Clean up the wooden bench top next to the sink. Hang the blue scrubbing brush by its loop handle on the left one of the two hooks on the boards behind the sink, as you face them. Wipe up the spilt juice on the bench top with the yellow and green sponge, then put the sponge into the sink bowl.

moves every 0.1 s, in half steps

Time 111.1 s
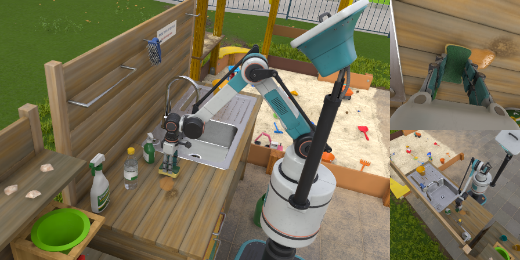C532 R492774596500600500468500405046e572632585

hold
hold
R502510500
R502522499
R498526491
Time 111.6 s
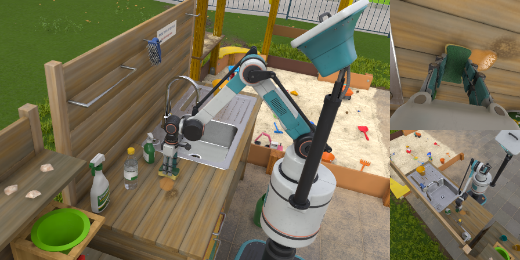C532 R491778596500600500468500405046e570634585

R495522480
R489512462
R485506447
R481504437500500502500
R481502437
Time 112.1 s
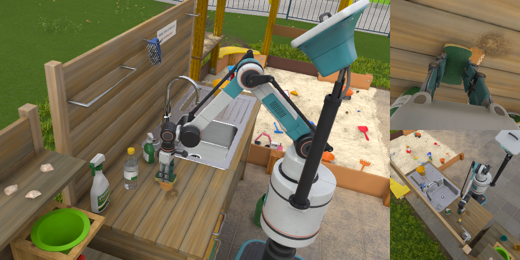C532 R487780584500600501468501405046e567636580

R480502439
R480502439
R483500438
R491500440
R516500453
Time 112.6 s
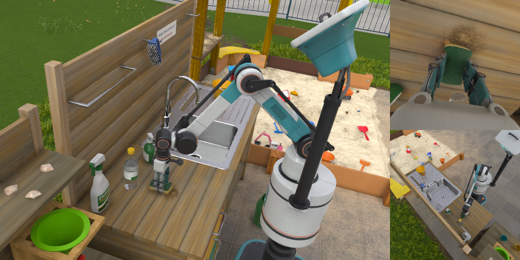C532 R483780568500600501468501405046e565638572

R540500473
R546500506
R540502537
R531502557
R525500562
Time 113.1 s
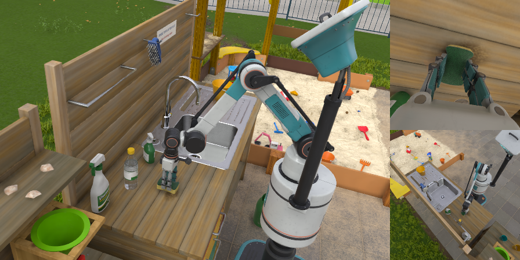C532 R493780574499600499468499405046e569634574

R523500564
R523502564
R525502564
R525498562
R522484559
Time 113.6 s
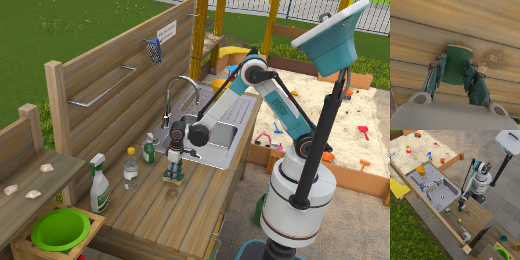C532 R498779590499600499468499405046e571633582

R521468555
R523452555502502499500
R526442560502506500500
R531450574500510500500
R535464587500514500500
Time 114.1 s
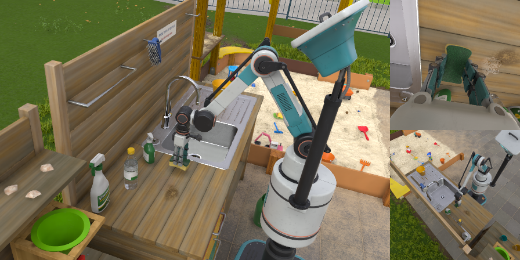C532 R505768608500600499462499407046e581625588

R534474587500514500500
R533478574502512500500
R525484556502510500500
R516488535
R508492517500502498500
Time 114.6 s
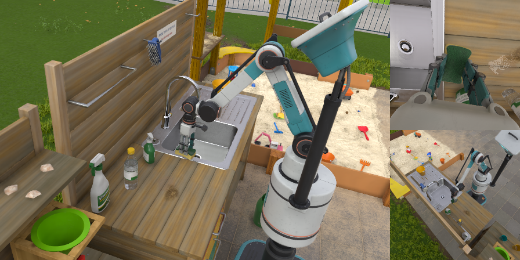C532 R511763624500600499454499411046e587622595

hold
R502498500
hold
R502498500
hold
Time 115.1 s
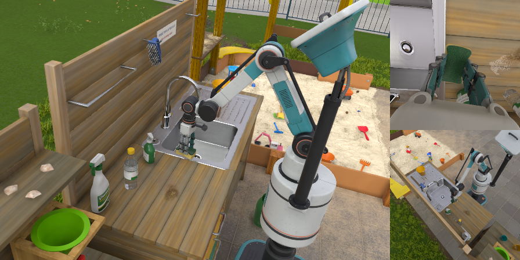C532 R511763624500600500454500411046e587622595

R504498507
R509498521
R517500539500496502500
R524500558500494502500
R530502576502492500500
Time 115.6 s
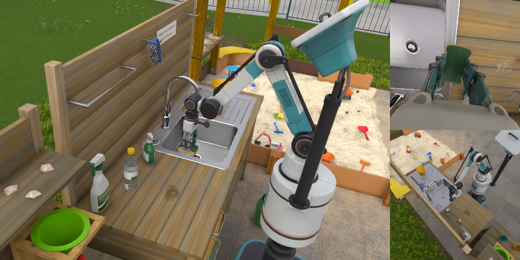C532 R515764634500600499457499410046e588622599

R535502589502492500500
R538502594500492500500
R538504594500492500500
R536516592502490499500
R534532587502492499500
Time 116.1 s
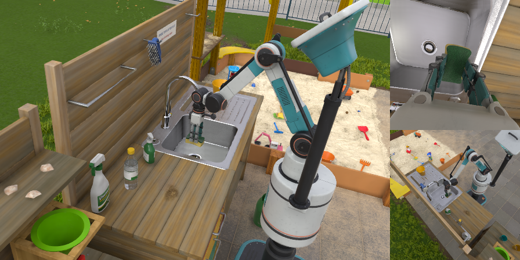C532 R524768660500600500465500406046e591625611

R528554569500494500500
R519576546500496500500
R510590525
R504596509502498499500
R502596500
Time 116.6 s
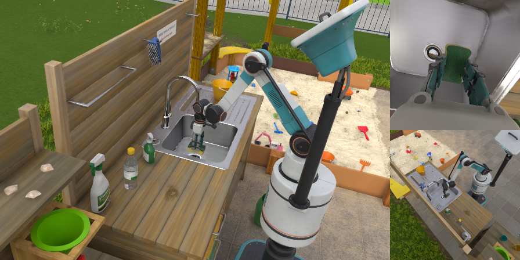C532 R527791669500600500468500405046e582640625

R501596496
R500592498
R500582498
R500568498
R500550498
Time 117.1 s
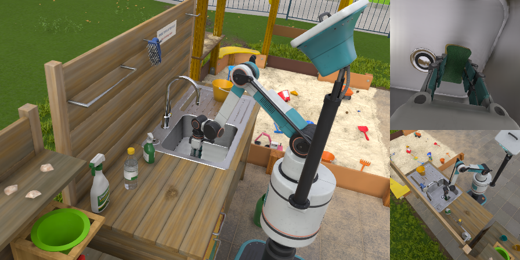C532 R527815669500600500468500405046e572659632

R500536500
R502528500
R502520499
hold
hold
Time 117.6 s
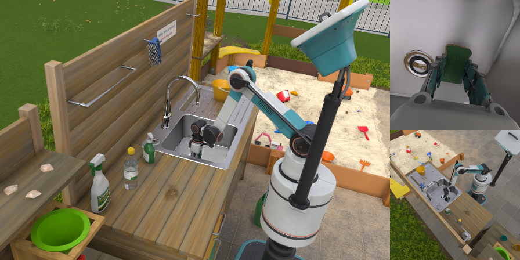C532 R527821669500600500468500405046e570665634

hold
R500498500500500502536
hold
R502498499500500500500
hold
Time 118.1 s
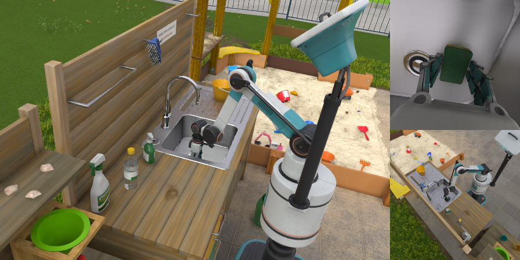C532 R527821669500600500468500405080e570665635

hold
hold
R500494500
R500484500
R500468498
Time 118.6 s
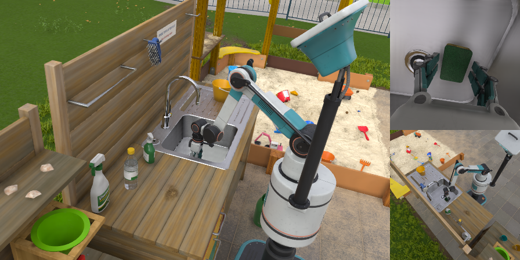C532 R527819669500600500468500405082e570664634

R502446499
R502428499
R504416499
R507410498
R509406498
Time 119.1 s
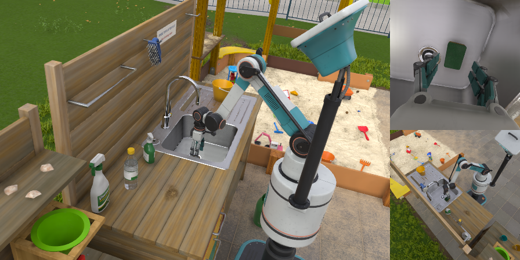C532 R528798669500600500468500405082e577648629

R509402496
R512400495
R514400495
R513408497
R513420497
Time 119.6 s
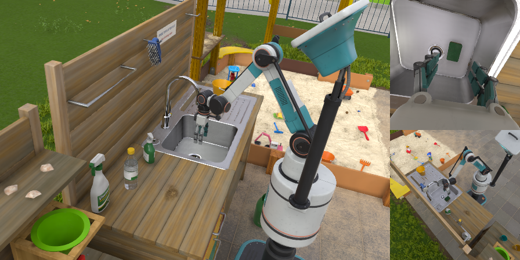C532 R531772668500600500468500405082e590629618

R509440496
R507460498
R502480500
R502492500
hold
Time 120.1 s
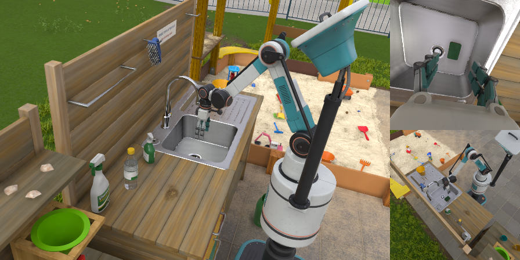C532 R532765668500600500468500405082e596624614

hold
hold
hold
R500498498
R501498496
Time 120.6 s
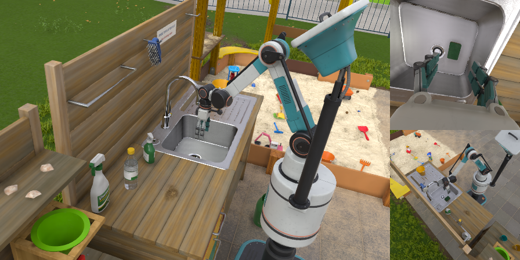C532 R532765667500600500468500405082e596624614

hold
hold
hold
hold
hold
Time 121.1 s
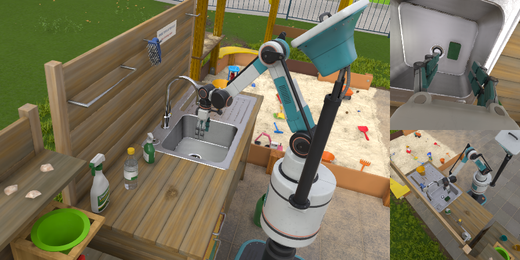C532 R532765667500600500468500405082e596624614

hold
hold
hold
hold
hold
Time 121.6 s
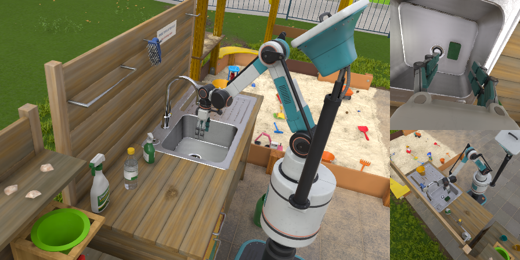C532 R532765667500600500468500405082e596624614

hold
hold
hold
hold
hold
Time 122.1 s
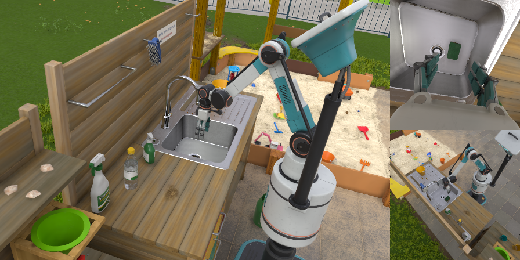C532 R532765667500600500468500405082e596624614

done
